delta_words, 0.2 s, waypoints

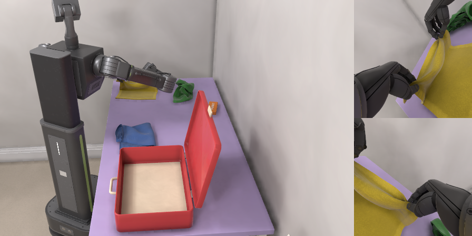R -175 998 2195, 1 94 33, 3 -33 94, 1, tips 14 36 103, 16 50 106, 4 49 105, -10 43 102, -24 44 92. L -359 1013 2200, 15 96 23, -53 27 -80, 1, tips 15 -37 102, 17 -52 105, 4 -50 105, -11 -45 102, -24 -47 92. Base. Camera 1097, 0 51 86, 100 0 0

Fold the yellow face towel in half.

R right 1 down 5 near 18 tipaway 3 ccw 1 close 1t501518491i500485495m500494497r500500500l500500500 L down 3 near 18 tipaway 2 cw 2 tipright 1 close 1t500485493i500514495m500506497r500500500l500500500 B500500500
